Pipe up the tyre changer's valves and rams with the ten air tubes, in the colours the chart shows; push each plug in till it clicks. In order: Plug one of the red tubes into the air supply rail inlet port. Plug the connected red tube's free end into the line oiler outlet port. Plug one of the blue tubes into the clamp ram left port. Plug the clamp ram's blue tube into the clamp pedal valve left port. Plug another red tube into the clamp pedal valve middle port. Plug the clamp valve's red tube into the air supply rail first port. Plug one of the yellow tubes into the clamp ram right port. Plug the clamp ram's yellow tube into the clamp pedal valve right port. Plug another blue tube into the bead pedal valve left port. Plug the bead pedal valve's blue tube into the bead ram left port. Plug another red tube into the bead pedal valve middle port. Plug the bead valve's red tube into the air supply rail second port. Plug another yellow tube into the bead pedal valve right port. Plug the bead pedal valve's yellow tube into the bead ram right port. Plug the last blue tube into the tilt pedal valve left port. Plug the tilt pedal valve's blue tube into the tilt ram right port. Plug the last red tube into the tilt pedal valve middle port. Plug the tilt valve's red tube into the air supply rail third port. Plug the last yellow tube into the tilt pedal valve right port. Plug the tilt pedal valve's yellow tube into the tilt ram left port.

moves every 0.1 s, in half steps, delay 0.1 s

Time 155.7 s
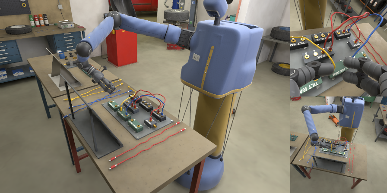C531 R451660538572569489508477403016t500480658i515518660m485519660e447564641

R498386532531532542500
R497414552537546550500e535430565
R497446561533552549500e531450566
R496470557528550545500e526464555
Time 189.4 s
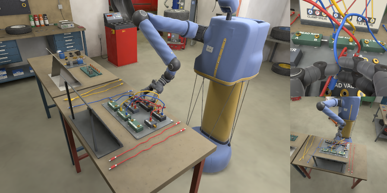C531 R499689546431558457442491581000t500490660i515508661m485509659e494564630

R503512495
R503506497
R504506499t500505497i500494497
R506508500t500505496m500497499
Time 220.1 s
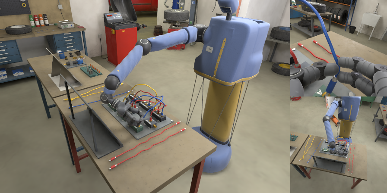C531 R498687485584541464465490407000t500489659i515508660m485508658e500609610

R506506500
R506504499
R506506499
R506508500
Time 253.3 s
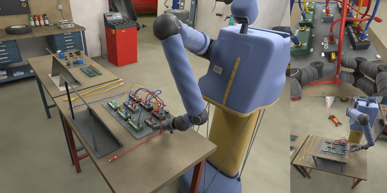C531 R525697490467563571591500542004t500485659i515512660m485511660e525547477

R502472501t500505499i500494500m500500499
R504456501t500501499i500494499
R504448501t500505496i500496497m500495497
R502462500t500505496i500496497m500494498
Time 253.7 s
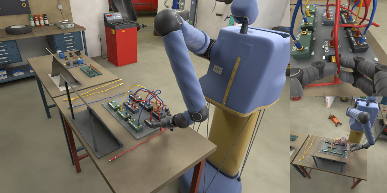C531 R525693490467563571591500542001t500487660i515510662m485511661e526542479

R502486500t500506496
Rt500505497i500497498
hold
hold
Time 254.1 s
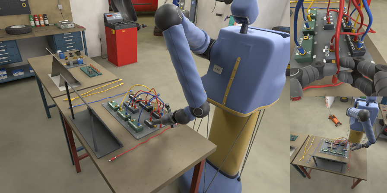C531 R525687490467563571591500542000t500486659i515509661m485509660e527538480

hold
R493468512493506504500
R483434525484510508500e472430571
R474406537476516510500e464400610
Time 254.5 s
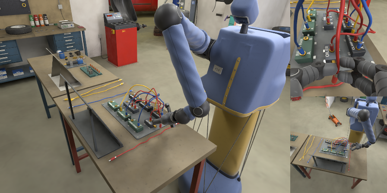C531 R524685490468564570591502541000t500486659i515509661m485509660e525536483

R470394545474520511500e460392636
R467394548469524510500e457398657
R468404545467528510500e457412665
R467420543466532511500e472420662
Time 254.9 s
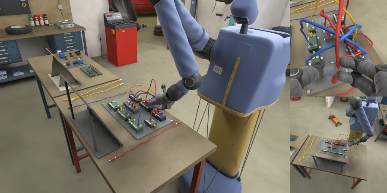C531 R517665499471575560595516526000t500486659i515509661m485509660e517513511

R471436540466534511500e478438658
R474446537465536509500e469460664
R474454537465538507500e462480670
R474464537464540505500e462496670
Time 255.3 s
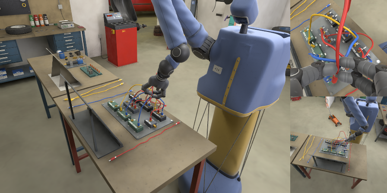C531 R511651507479587545597526496000t500486659i515509661m485509660e511499547

R474470535466540502500e464510668
R475474533466540502500e467522667
R479478532467542500500i500496498e471534664
R481482532468542498500t500506497i500495498e474546661
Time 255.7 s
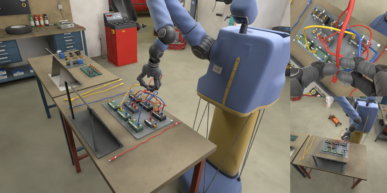C531 R504645515487596525589522461000t500486659i515509661m485508660e504500584

R479482530470542495500m500496498e478556660
R479486532469542493500t500507496i500495497e485566656
R479490532471540491500i500494497m500495498e490574651
R481490530472540488500t500507496e493586646
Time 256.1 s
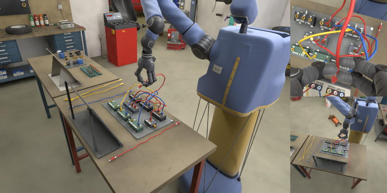C531 R500642521496600505572507431000t500487659i515509661m485508660e500511618

R480492528474542486500t500508495m500495497e498594641
R480494528475542483500i500493496m500495497e502602631
R482494527475540483500t500509495m500494497e507610626
R482498527477540481500e511616619
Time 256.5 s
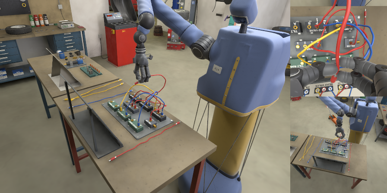C531 R495640527505599485546484413000t500487659i515509660m485508660e500530647

R482500527478540479500t500509494i500493496m500494497e513624610
R482500527478538477500t500509494i500492496m500493497e519630600
R482500527479538474500t500510494
R484502527481534474500m500493496
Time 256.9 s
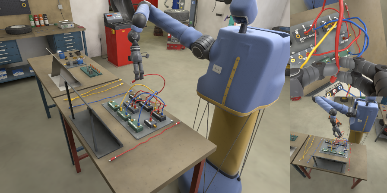C531 R491640532511594468519466408000t500488659i515509660m485508659e503555670

R483504525483532473500t500511493i500491495m500493496
R485506522483532471500m500492496
R483508525482534467500t500511493
R481512530483534463500t500512493i500490495
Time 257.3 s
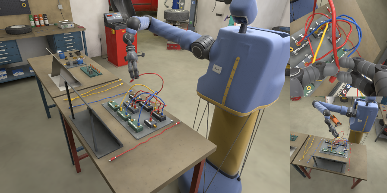C531 R487642538520583449483451414000t500488659i515508660m485507659e508583684

R479516532482534459500t500512492m500491495e549636541
R476526535480538451500t500513492i500490494e562634540
R469542543476546436500i500489494e579652542
R468560547477540434500t500513491m500490494e581644533
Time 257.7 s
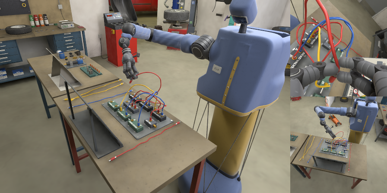C531 R482645543527569433449451429000t500489659i515508660m485507659e516610692

R474568535482528445500t500514491e560602518
R483582521488520460500i500489493m500489494e546572511
R489598513491514471500t500514490i500488493e535550508
R496598507496508483500t500515490m500488494e521512509
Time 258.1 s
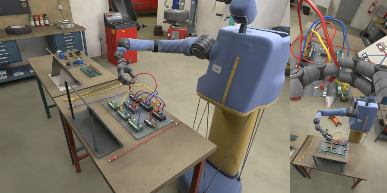C531 R476660551534545417417472451000t500489659i515507660m485507659e530634697

R499588504e505472511
R502572500t500516489i500487492m500488493e497452511
R504556499e492450508
R502532500m500488493e493464504
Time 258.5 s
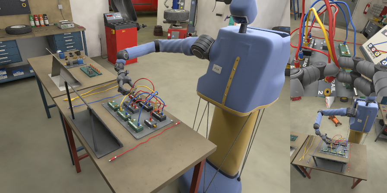C531 R475678552535541415414478454000t500489659i515507659m485506659e532631699

R502510500t500517488i500486492m500487493
hold
Rt500518487m500487492
Ri500485491m500486492
